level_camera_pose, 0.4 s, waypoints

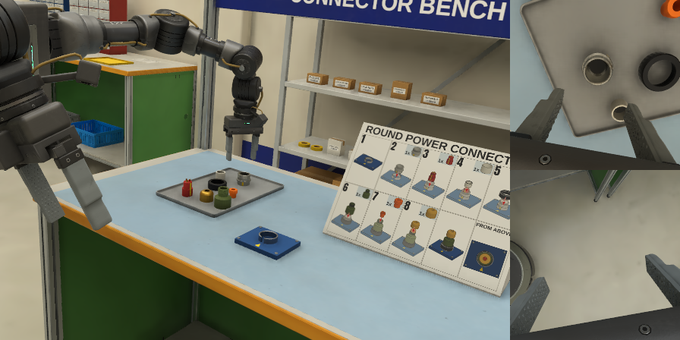R -183 246 539, 42 91 1, 66 -30 -69, 110. L -5 465 1519, 0 100 0, -91 0 -41, 69. Base. Camera 551, 3 32 95, 100 -8 0
R454562385542591501566470431110 L499616630500600500409500459069 B500500500

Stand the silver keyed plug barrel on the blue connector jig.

L502627624500600500407500464057
